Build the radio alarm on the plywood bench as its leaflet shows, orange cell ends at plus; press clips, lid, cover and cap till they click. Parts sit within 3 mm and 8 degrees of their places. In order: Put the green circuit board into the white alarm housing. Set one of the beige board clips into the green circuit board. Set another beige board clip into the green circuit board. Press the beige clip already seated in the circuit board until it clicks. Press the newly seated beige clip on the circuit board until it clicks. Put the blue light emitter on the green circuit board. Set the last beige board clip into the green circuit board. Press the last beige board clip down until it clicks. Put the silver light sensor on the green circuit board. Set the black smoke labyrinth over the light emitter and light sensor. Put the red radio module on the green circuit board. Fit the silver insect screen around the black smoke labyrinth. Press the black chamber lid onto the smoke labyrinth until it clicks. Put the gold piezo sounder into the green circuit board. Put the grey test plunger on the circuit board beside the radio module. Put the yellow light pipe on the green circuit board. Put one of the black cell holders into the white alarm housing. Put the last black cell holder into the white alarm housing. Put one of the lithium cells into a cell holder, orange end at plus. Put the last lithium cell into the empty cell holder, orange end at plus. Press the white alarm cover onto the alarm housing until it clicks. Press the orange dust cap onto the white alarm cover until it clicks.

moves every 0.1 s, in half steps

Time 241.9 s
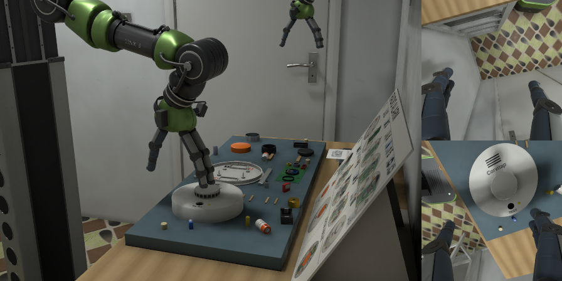C517 R481581464500600500579500439126t500425646i512574647m488574647e423495493 L580536669500600500420500561126t500575645i512426647m488426647e513453640

R493496502 L491496498
R494496501
hold
hold
hold
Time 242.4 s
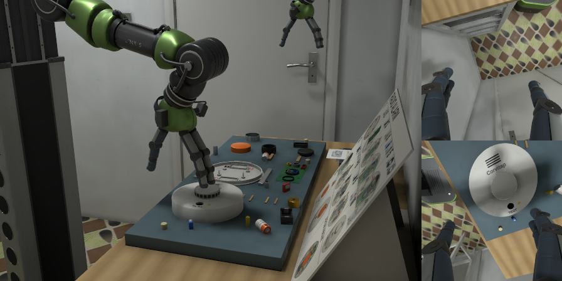C517 R481580463500600500579500439126t500425646i512574647m488574647e424494493 L580536669499600500420500561126t500575645i512426647m488426647e513453640

hold
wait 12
Rt500501500i500499500m500499500 L491500498t500499500i500501500m500501500
R500494497498502496500t500509500i500491500m500491500 L488518493498496499500t500491500i500509500m500509500
R507490490494504491500t500512500i500488500m500488500 L484542485497490498500t500488500i500512500m500512500
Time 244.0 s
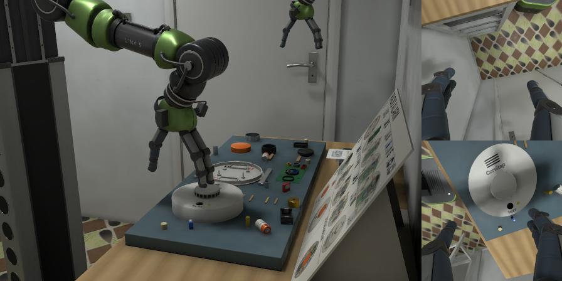C517 R481580463500600500579499439120t500430646i512568647m488568647e424494493 L580537668500600500420500560121t500570646i512432647m488432647e513454640

R513488475488510486500t500511500i500489500m500489500 L483570470496476492500t500489500i500511500m500511500
R516488462483518482500t500510499i500490499m500490499 L486588452495460486500t500489500i500511500m500511500
R508490446477530481500t500511500i500489500m500489500 L488596422495450484500t500489500i500511500m500511500
R499492434474542481500t500511500i500489500m500489500 L491600394495448486500t500489500i500511500m500511500
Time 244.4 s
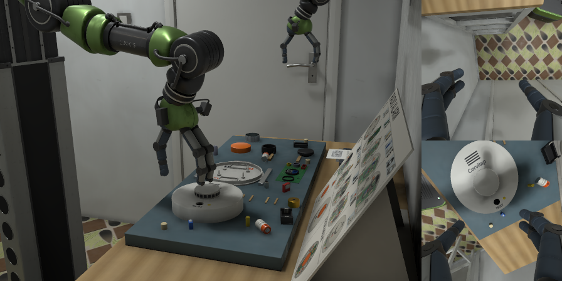C517 R484579457508599490572487432092t500444646i512554647m488554647e420499493 L579551661506600498410506543093t500556646i512446647m488446647e512459639

R484494428471554481500t500512500i500488500m500488500 L490594368497450490500t500489500i500511500m500511500
R470496426473562483500t500511497i500489496m500489496 L484592354498454493500t500489497i500511496m500511496
R454496428475566484500t500511492i500489491m500489491 L474586347500458497500t500489493i500511492m500511492
R444496434478568483500t500511488i500491491m500491491 L464584347500462500500t500488487i500510489m500510489
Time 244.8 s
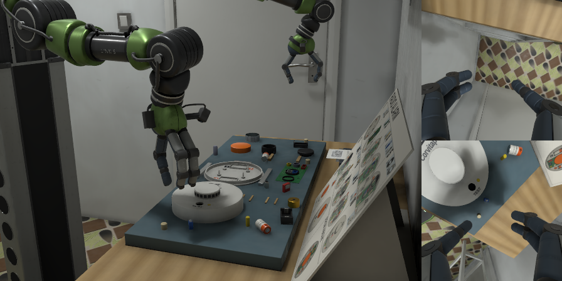C517 R480578445511596473545471416063t500459641i512539641m488539641e412508494 L578565639509600499402509520064t500541641i512461641m488461641e512468630

R433496443479570485500t500509500i500493499m500493499 L453580348500466503500t500495493i500505493m500505493
R425496450481570486500t500501498i500498496m500498496 L444580351501466506500t500496494i500504494m500504494
R418496459485572486500t500504498i500497499m500497499 L431578354503468510500t500497499i500502499m500502499
R413496466488572486500t500517492i500488496m500488496 L423576356504468511500t500488496i500508498m500508498
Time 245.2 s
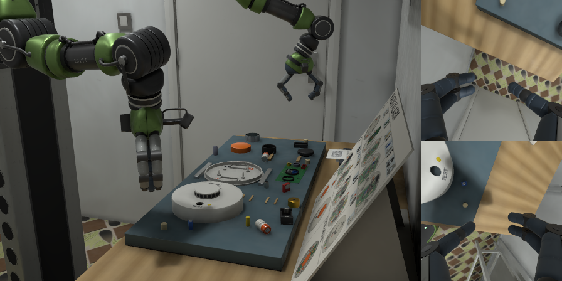C517 R469578437505592461509460409051t500466637i512534637m488534637e401517496 L570578616506600502400506502052t500535634i512466635m488466635e510475618

R410494473492572487500t500501496i500500498m500500498 L417572356506470512500t500497499i500502499m500502499
R407494481494572488500t500506498i500494497m500494497 L417566354507470510500t500492497i500506498m500506498
R406494490497572488500t500494497i500502494m500502494 L419560350508470509500t500506500i500497499m500497499
R404494499498572486500t500494499i500504498m500504498 L422552350508470506500e435598427
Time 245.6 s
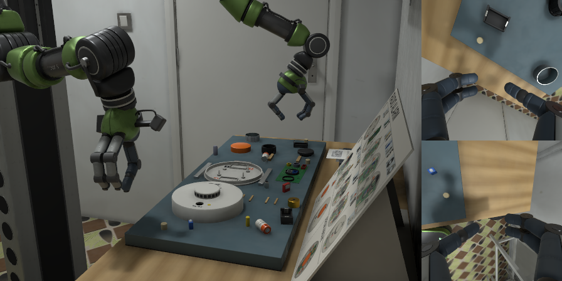C517 R455577434495590458472458414041t500470632i512529633m488529633e390525500 L559589593500600507401501486044t500531632i512469633m488469633e506484606

R409494505500568487500t500493499 L426542355508472503500t500506500e440580430
R414494511502562487500i500504501m500504501 L431532364506474502500e445558437
R418492516504560488500 L434522367506476499500e470516433
R418492524505562486500 L436516361504476498500e467514431
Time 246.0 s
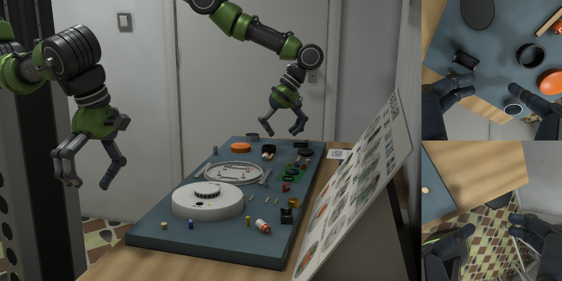C517 R442576436488592462442462428052t500465632i512534633m488534633e380530506 L549595572497599512404501472051t500535632i512467633m488467633e497494596

R416492530506566485500 L434510351502474497500e465514427
R415492537509568484500 L428504345500474497500e447534434
R416490542511570481500 L422496343500474497500e433550443
R419488549514570481500 L415486345497476498500e423562450
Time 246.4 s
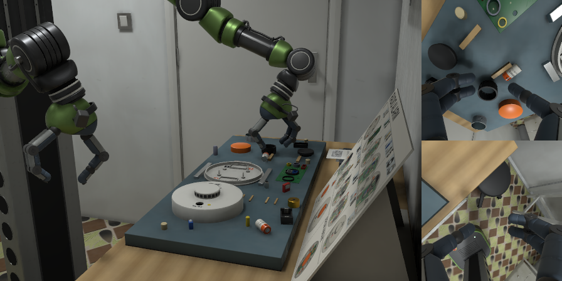C517 R431575440484594470419470449052t500465632i512534633m488534633e370534513 L540596551497599513408502461051t500535632i512466633m488466633e490498585

R423486557514570481500 L409476348495478496500e418562456
R426486562517568480500 L404466354492480497500e417558464
R434486566518566479500 L399458358490482497500
R442488564518562479500 L394450367488482499500
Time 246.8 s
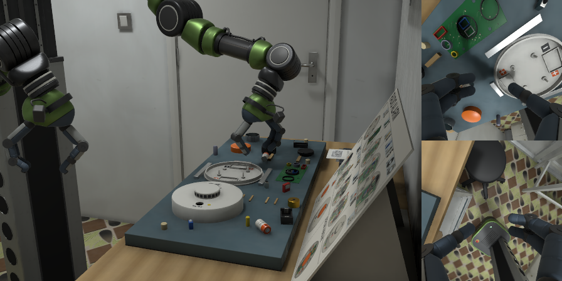C517 R419573451487598485403485484052t500465632i512534633m488534633e361537523 L525591525498600509414503450051t500535632i512466633m488466633e477508579

R450492560517556480500 L391440375488484499500
R461500553516548482500 L389432388487484498500
R471508543512538487500 L397430404487486498500
R480514530509524492500 L415434430488488496500
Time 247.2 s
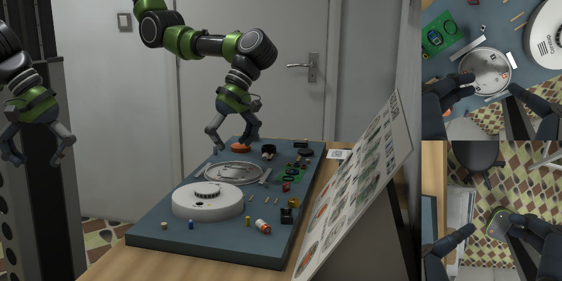C517 R413573459494600496401494508052t500465632i512534633m488534633e354537533 L509581507499600503418501443051t500535632i512466633m488466633e465516577

R489514519505514494500 L440444453491490496500
R494510511 L466464475
hold
L494492498
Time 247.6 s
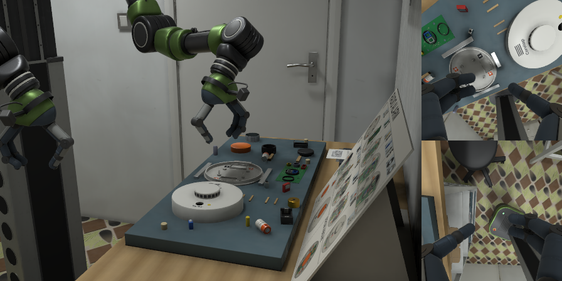C517 R412575460496600498401496512052t500465632i512534633m488534633e352537536 L503576503501600500420501440051t500535632i512466633m488466633e459519578

R499500502
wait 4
R498498503 L498498503
hold
hold
hold
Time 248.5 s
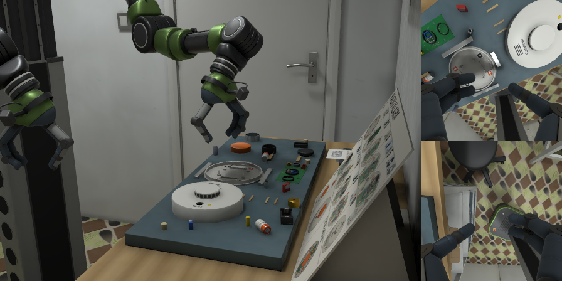C517 R412575460496600498401496512052t500465632i512534633m488534633e352537536 L503575503501600500420501440051t500535632i512466633m488466633e459519578

B502499502
B509496511
B521492526
B534489541
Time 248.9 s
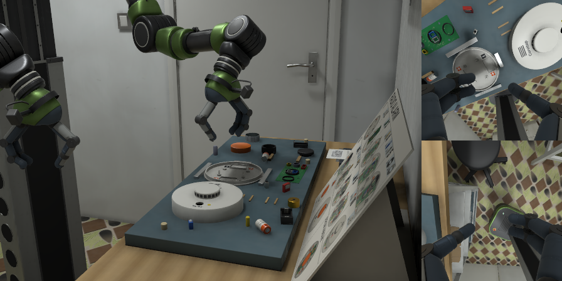C517 R417575459496600497400496509052t500465632i512534633m488534633e356537531 L507575505501600500422501437051t500535632i512466633m488466633e461519577

B543486552
B549484558
B550483560
B548484557
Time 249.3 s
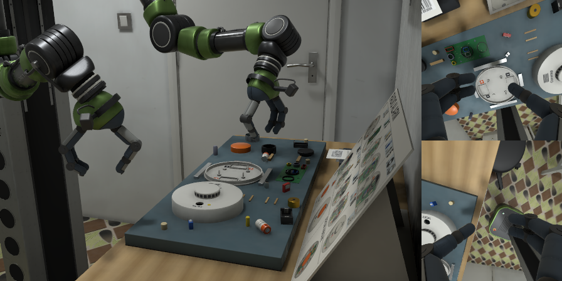C517 R451576450496600497400496493052t500465632i512534633m488534633e377537513 L532576509500600500433501425051t500535632i512466633m488466633e474519575

B540486549
B530490538
R491494508 B518494523
hold
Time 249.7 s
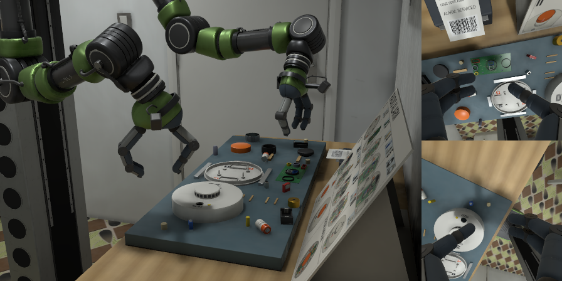C517 R474575449496600497402496482052t500465632i512534633m488534633e393537503 L548576517500600500442500418051t500535632i512466633m488466633e482520576

hold
R496498502500500500500
hold
hold
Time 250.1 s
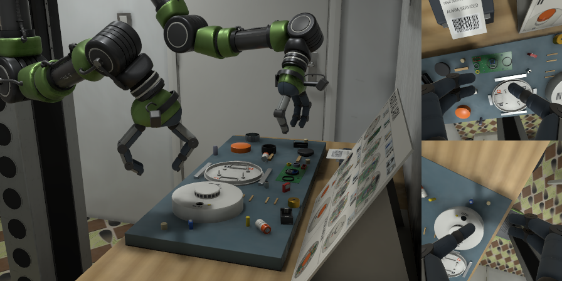C517 R473575449496600497402496482052t500465632i512534633m488534633e394537503 L547575518501600500442501418051t500535632i512466633m488466633e482519576

L506502499
hold
hold
hold
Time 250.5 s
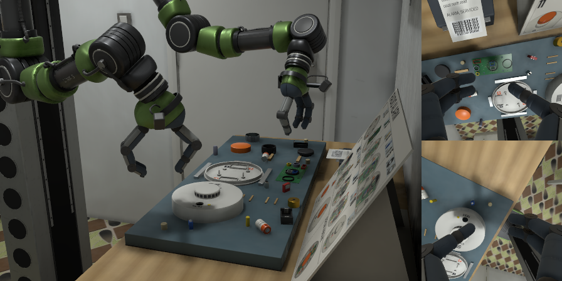C517 R474575449496600497402495482052t500465632i512534633m488534633e394537502 L548575517500600500442501418051t500535632i512466633m488466633e483519575

R495496504
hold
hold
hold
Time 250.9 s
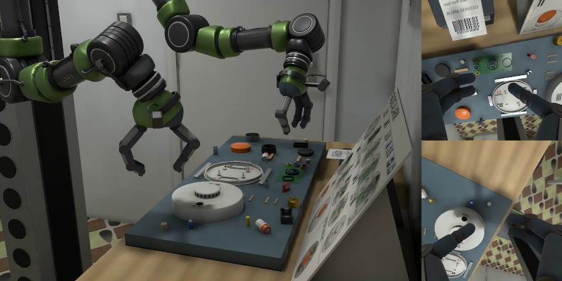C517 R473575449496600497402496482052t500465632i512534633m488534633e394537503 L548575517501600500442501418051t500535632i512466633m488466633e483519575

R499502502 L499502502
R499512502e501514498 L498512503e501514498
R496530502e501532498 L496528502e501530498
R496544502e501546498 L496544502e503544500
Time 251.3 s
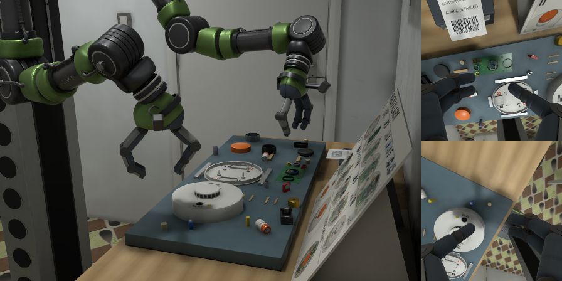C517 R474577449496600497402496481052t500465632i512534633m488534633e394539503 L548577517501600500442501418051t500535632i512466633m488466633e483520575

R499546502e502550497 L499546502e504548498
R499534502e502540497 L500536500e504536498
hold
L499506502
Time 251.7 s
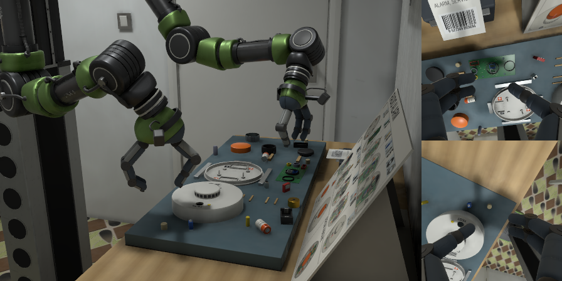C517 R474583449496600497402496482052t500465632i512534633m488534633e394545503 L548583517501600500442501418051t500535632i512466633m488466633e483527575

R499502502
hold
hold
hold
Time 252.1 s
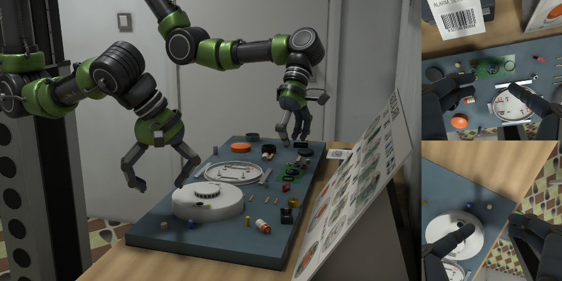C517 R473583449496600497402496482052t500465632i512534633m488534633e394546503 L548583517501600500442501418051t500535632i512466633m488466633e483527575

R500512500t500504497i500496497m500496497 L499520502t500496497i500504497m500504497
R498526499t500512497i500488497m500488497 L500540500t500495497
R500546497t500512498 L500566500500498500500t500496498i500504498m500504498
R501560496t500512499i500489499m500489499 L500578500t500495499i500504499m500504499
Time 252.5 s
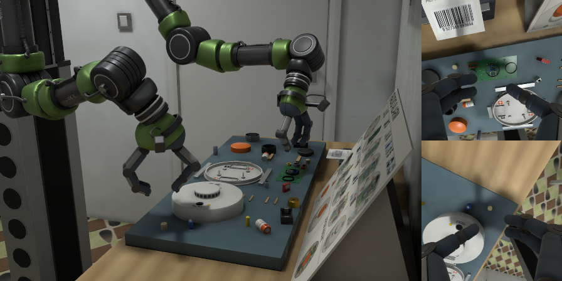C517 R474586449496600497402496482034t500474630i512525631m488525631e394546503 L548588517500600500442501418043t500531629i512470631m488470631e483527575

R502568497499498502500t500503499i500498499m500498499 L500576500499498502500t500495500i500505500m500505500
R502566497t500510495i500492497m500492497 L500564500t500497499i500502499m500502499
R501556498t500502500i500498500m500498500 L500540500t500490495i500508497m500508497
R501542498t500509496i500494498m500494498 Lt500497499i500502499m500502499
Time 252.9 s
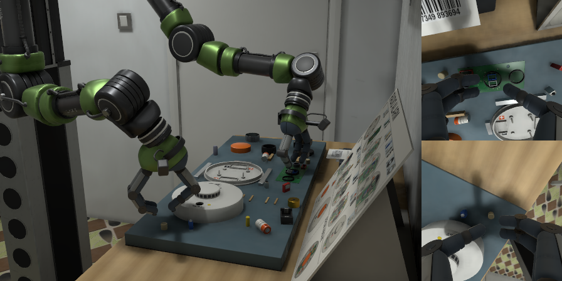C517 R474597448495600496402495481018t500483627i512518629m488518629e394546503 L548599517499600500443500418033t500525628i512475630m488475630e485525574

R499526502t500499503i500499502m500499502 Lt500491496i500507498m500507498
Rt500504498i500496499m500496499 Lt500504503i500498502m500498502
Rt500511494i500490496m500490496 Li500498502m500498502
R499500502t500498502i500500501m500500501
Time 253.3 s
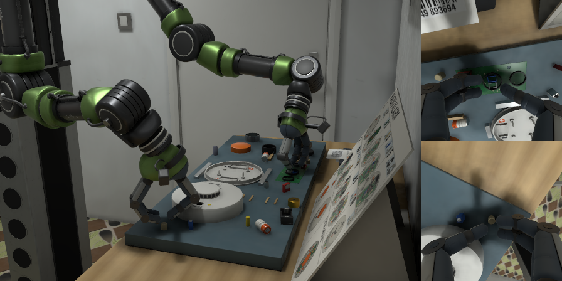C517 R474600448495600496402495481008t500488625i512513628m488513628e394546503 L548600517500600500443500418029t500523628i512477630m488477630e485525574

hold
hold
hold
hold
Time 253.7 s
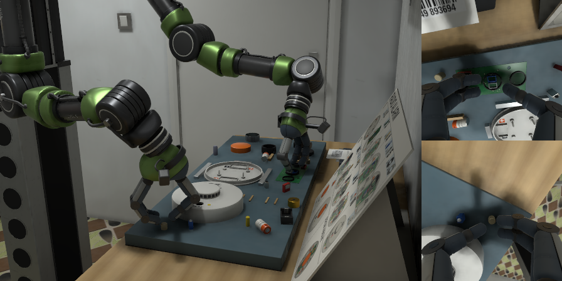C517 R474600448495600496402495481016t500483629i512516630m488516630e394546503 L548600517500600500443500418032t500525629i512476631m488476631e485525574

L499502502501500498500
L496506502
L497510500502500497500
L497512500
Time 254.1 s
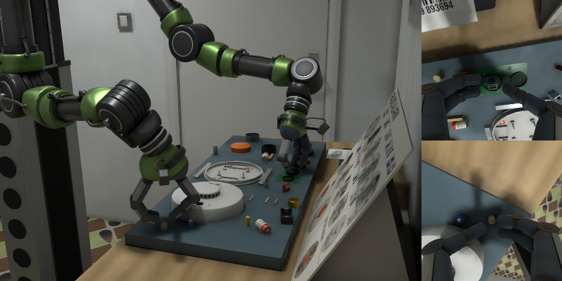C517 R474600448495600496402495481016t500483630i512516630m488516630e394546503 L548601517501600501443501418032t500525629i512476631m488476631e485525574

L497514500502500497500
L497514500502500497500
L497514500502500497500
L497510500
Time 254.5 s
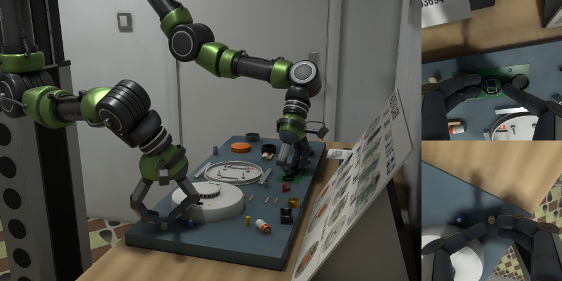C517 R474600448495600496402495481016t500483630i512516630m488516630e394546503 L548603516502600502443503418032t500525629i512476631m488476631e485525573

L498498503500500500500
hold
Lt500502502
hold
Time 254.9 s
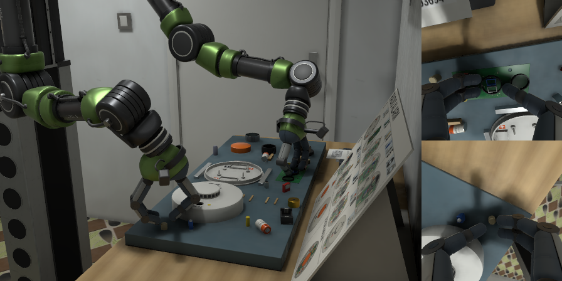C517 R474600448495600496402495481016t500483630i512516630m488516630e394546503 L548603516502600502443502418032t500525629i512476631m488476631e485525573

hold
hold
Lt500495500i500505500m500505500
hold
Lt500495500i500505500m500505500
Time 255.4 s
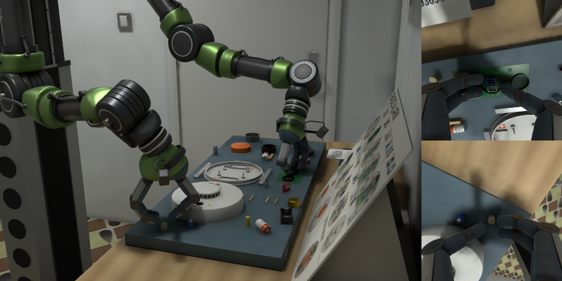C517 R474600448495600496402495481016t500483630i512516630m488516630e394546503 L548603516502600502443502418025t500522630i512479631m488479631e485525573

Lt500501500i500505500m500505500
Lt500499499i500501499m500501499
Lt500497498i500502498m500502498
Lt500494497m500502498
Lt500496499i500502499m500502499
hold
Lt500498500i500503499m500503499
hold
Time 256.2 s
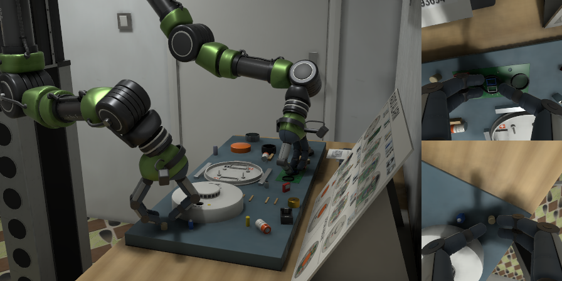C517 R474600448495600496402495481016t500483630i512516630m488516630e394546503 L548603517502600502443502418021t500519628i512480630m488480631e485525573

hold
R499500502500506500500 L496478502500508500500
R498500503500514500500 L493456502500518500500
R498506503498518499500 L489444502500534500500
R498510503498518499500 L484448501500548500500
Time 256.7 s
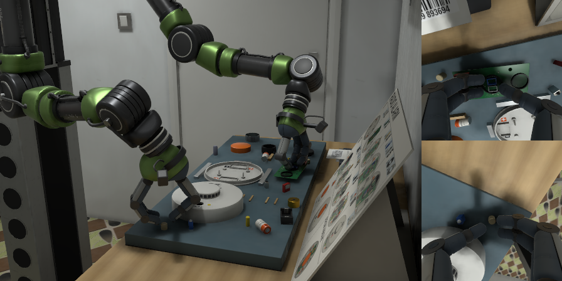C517 R474600448495600496401495486016t500483630i512516630m488516630e393546503 L547598517502600501437502422021t500519628i512481630m488481630e484526574

R498516503 L482458501500558500500t500496498m500503499
R498520503t500504500i500496500m500496500 L482468501500564500500
Rt500505500i500495500m500495500 L482474501502566501500
Rt500505500i500495500m500495500 L480480500500564500500
